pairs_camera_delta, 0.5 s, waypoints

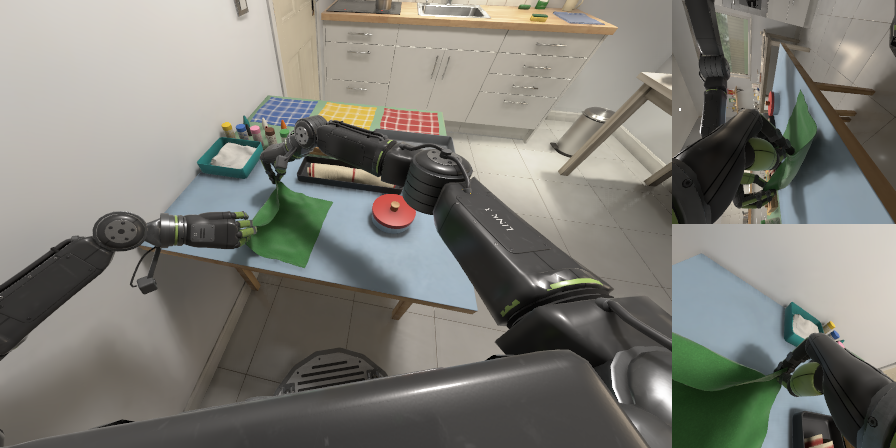R -180 -134 678, -13 55 82, -90 -42 14, 0, tips 13 46 123, 22 51 126, 7 53 128, -12 47 121, -28 49 109. L -219 26 550, 23 -5 97, -97 -8 23, 0, tips 9 -50 122, 21 -46 124, 2 -54 129, -12 -47 122, -28 -49 109. Base. Camera 518, 0 -61 -79

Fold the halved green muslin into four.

R: position x=+24 y=+1 z=-7 rotation rx=+0.6 ry=-3.7 rz=+1.3 thumb thumb_x=+7 thumb_y=+34 thumb_z=-21 index index_x=-4 index_y=-24 index_z=-12 middle middle_x=-2 middle_y=-16 middle_z=-8 ring ring_x=+0 ring_y=+0 ring_z=+0 little little_x=+0 little_y=+1 little_z=+0 | L: position x=+19 y=+1 z=-6 rotation rx=+0.8 ry=-2.1 rz=+2.3 thumb thumb_x=+11 thumb_y=-30 thumb_z=-19 index index_x=-3 index_y=+20 index_z=-10 middle middle_x=+4 middle_y=+19 middle_z=-10 ring ring_x=+0 ring_y=-1 ring_z=+0 little little_x=+0 little_y=+0 little_z=+0 | base forward=+1 left=+0 turn_left=+0.0
